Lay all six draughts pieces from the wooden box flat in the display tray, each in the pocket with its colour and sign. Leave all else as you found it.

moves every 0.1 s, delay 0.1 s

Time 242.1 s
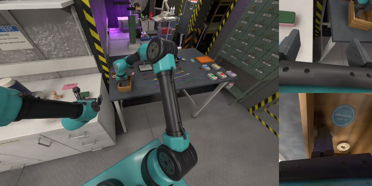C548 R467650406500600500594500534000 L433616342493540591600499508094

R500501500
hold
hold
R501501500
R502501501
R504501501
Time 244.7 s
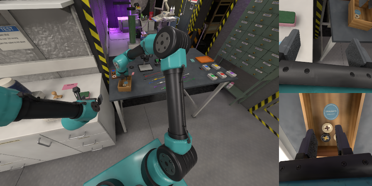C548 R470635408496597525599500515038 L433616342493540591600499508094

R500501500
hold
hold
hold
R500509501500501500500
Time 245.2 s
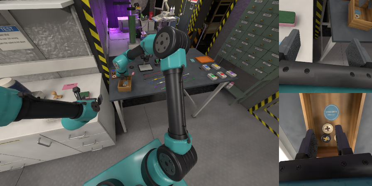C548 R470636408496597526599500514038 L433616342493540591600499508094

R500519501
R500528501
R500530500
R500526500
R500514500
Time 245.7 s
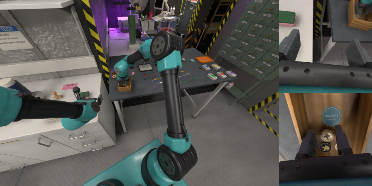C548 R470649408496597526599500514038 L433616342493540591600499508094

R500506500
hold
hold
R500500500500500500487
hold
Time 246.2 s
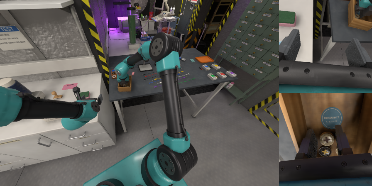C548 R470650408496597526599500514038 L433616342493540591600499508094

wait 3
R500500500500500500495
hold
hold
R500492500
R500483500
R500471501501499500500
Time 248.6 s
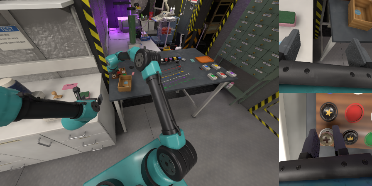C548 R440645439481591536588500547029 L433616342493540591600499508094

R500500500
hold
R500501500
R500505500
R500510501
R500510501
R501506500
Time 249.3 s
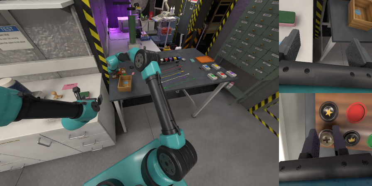C548 R440647439481591536588500547029 L433616342493540591600499508094

R501502500
hold
hold
hold
R500500500500500500510
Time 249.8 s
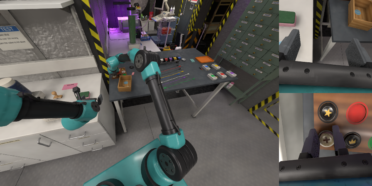C548 R441649439481591536588500547029 L433616342493540591600499508094

R500500500500500500509
hold
hold
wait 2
R500494500499501500500
R500488500498503501496
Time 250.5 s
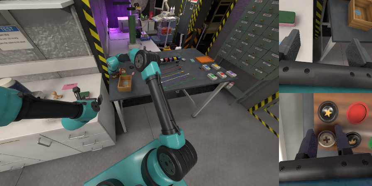C548 R441649439481591536589500547038 L433616342493540591600499508094

R502483500497509501500
R504481499495514502500
R505481496494517502500
R507484494494518502500
R508487491494518502500
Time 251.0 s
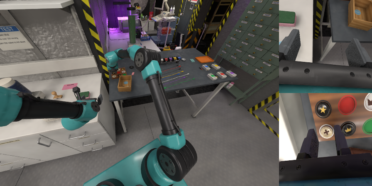C548 R442639438486594532597505526034 L433616342493540591600499508094

R511490490494518502500
R511494488495518501500
R511497487495518501500
R512498486495518501500
R512500488496518500500
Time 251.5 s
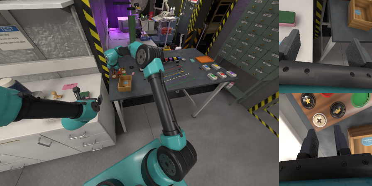C548 R448635432494596527599509491034 L433616342493540591600499508094

R511501487496518500500
R511500487496518500500
R512500486496518500500
R511501486496518500500
R511500486497519500500
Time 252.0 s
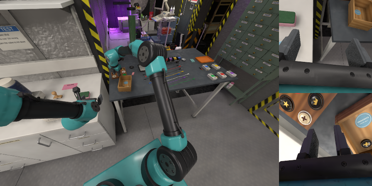C548 R454635425502598521590507457034 L433616342493540591600499508094

R510500487497519499500
R511500486497519499500
R511501486498518499500
R511500485498518499500
R510500485498519499500
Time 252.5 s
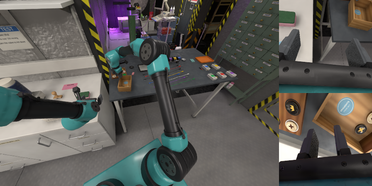C548 R460635417510598515570504428034 L433616342493540591600499508094

R510500485499518498500
R510500484499519498500
R510499483499519498500
R511499483499519497500
R511500482499518497500
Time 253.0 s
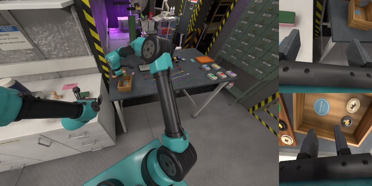C548 R466635408518598508540501408034 L433616342493540591600499508094

R511500481500518497500
R511500481500518497500
R511501481500517497500
R509502486500512498500
R506502491500508498500
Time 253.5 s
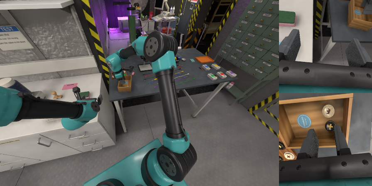C548 R472635399525597502509500400034 L433616342493540591600499508094

R503502496500504499500
R501501498
hold
hold
R500508501
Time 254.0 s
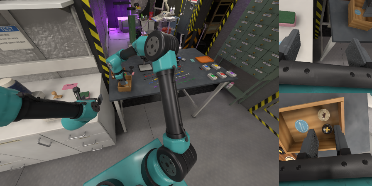C548 R473636397526597501504500400034 L433616342493540591600499508094

R499518501
R499528500
R500531500
R500525500
R500515500
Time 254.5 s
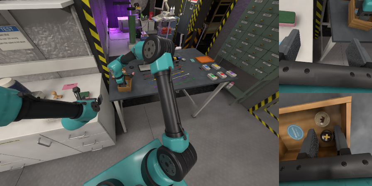C548 R473648397526597501504500400034 L433616342493540591600499508094

R500507500
hold
hold
R500499500500500500492
hold
R500500500
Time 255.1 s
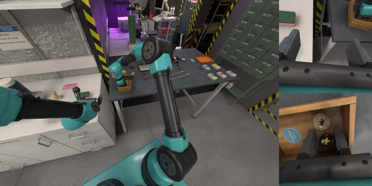C548 R473650397526597501504500400030 L433616342493540591600499508094

R500500500500500500494
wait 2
R500491500
R500481502
R499469510501496500500
R498466520501491500500
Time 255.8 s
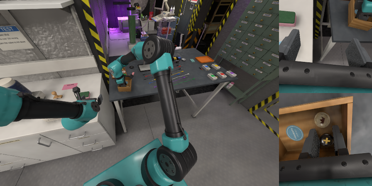C548 R473645398526597501504500400029 L433616342493540591600499508094

R496473533502486501500
R494487543502483500500
R494496544503481499500
R494499543503480499500
R494500541503480499500
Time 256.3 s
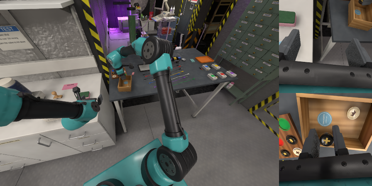C548 R471635415524597510530503405029 L433616342493540591600499508094

R494501540504481499500
R494500539504481498500
R494500539504480497500
R493500539504480497500
R493500538504481497500
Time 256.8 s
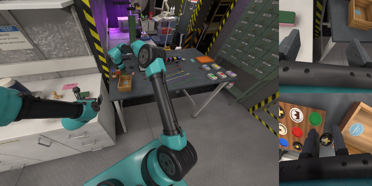C548 R467635436520595523562506422029 L433616342493540591600499508094

R493500538504481496500
R493500539505481495500
R492501540505481495500
R492503541505481495500
R492513539505482495500
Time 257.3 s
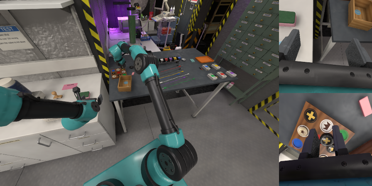C548 R464634457517592536586504449029 L433616342493540591600499508094

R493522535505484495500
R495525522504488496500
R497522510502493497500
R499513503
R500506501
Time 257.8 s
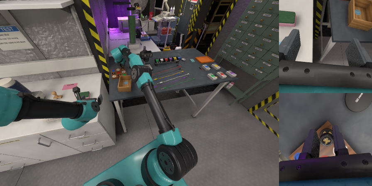C548 R461643472513588545596500472029 L433616342493540591600499508094

hold
hold
R499505499
R499508498
R500508499
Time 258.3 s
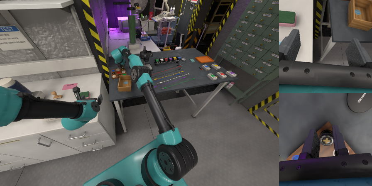C548 R460646472513588545596500472029 L433616342493540591600499508094

R500505500
R500504501
R500503501
hold
hold
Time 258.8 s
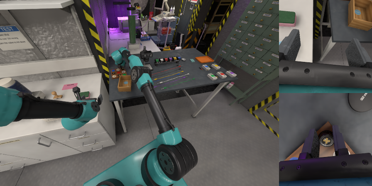C548 R461648472513588545596500472029 L433616342493540591600499508094

hold
hold
R500500500500500500510
R500500500500500500509
hold
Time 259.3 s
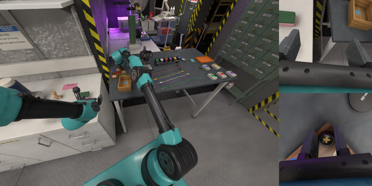C548 R461649472513588545596500472037 L433616342493540591600499508094

hold
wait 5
R500493500500499500500
R500484499499497499500
R500473494496492497500
R502468487494488495500
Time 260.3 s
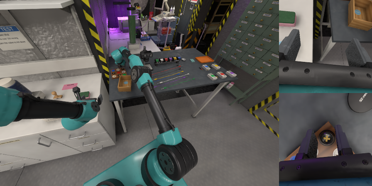C548 R461645472513589545597499474038 L433616342493540591600499508094

R505475478493486495500
R507486470492485495500
R507495467492484495500
R507499467492484496500
R507502468491484496500
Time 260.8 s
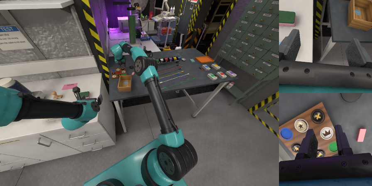C548 R463635458510593535599488504038 L433616342493540591600499508094

R507501468492484496500
R506502469492484497500
R506501469492484498500
R506502469492484498500
R506501470493484498500
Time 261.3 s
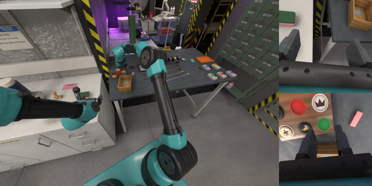C548 R467635442507597525593485532038 L433616342493540591600499508094

R507501469493483498500
R507501468493483498500
R507501467493483499500
R507501467493483499500
R508501465493483500500
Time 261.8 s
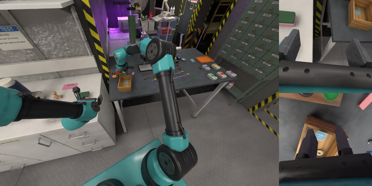C548 R470636425504599514578488561038 L433616342493540591600499508094

R508501463493483500500
R510501461493484500500
R509502461494485501500
R507502470495489501500
R505503480497493500500
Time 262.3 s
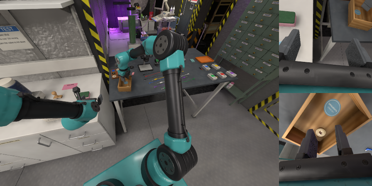C548 R475636405500600503556497583038 L433616342493540591600499508094

R503503490498496500500
hold
R500500500
hold
R500501500
R500508500
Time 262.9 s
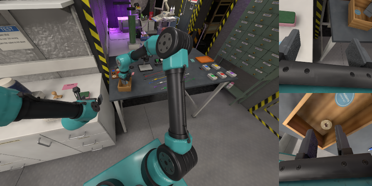C548 R476637399500600500550500587038 L433616342493540591600499508094

R500517499
R500527499
R500531500
R500524500
R500514500
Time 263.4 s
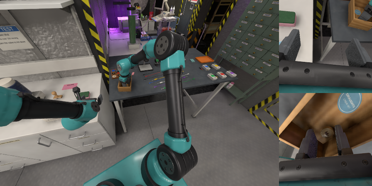C548 R476647399500600500550500587038 L433616342493540591600499508094

R500506500
hold
hold
R500500500500501500488
hold
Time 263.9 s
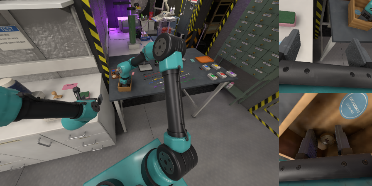C548 R476651399500600500550500587038 L433616342493540591600499508094

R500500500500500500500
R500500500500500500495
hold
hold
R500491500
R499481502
